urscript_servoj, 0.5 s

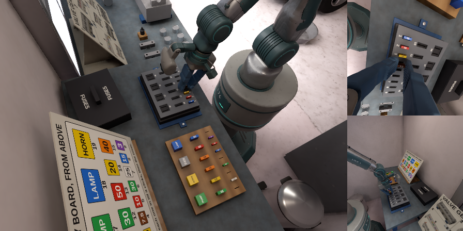R joints -9 -3 135 0 32 92, 413 62 931, 26 4 -97, 96 12 26, 18. Torso joints 64. Camera 602 475 1524, -19 -45 -88, -96 26 7
servoj([-0.1641, -0.0471, 2.3644, -0.0071, 0.5617, 1.6135])
rq_move(205)
set_torso([0.064])

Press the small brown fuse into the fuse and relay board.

servoj([-0.1622, -0.0228, 2.3823, -0.0062, 0.5202, 1.6110])
rq_move(233)
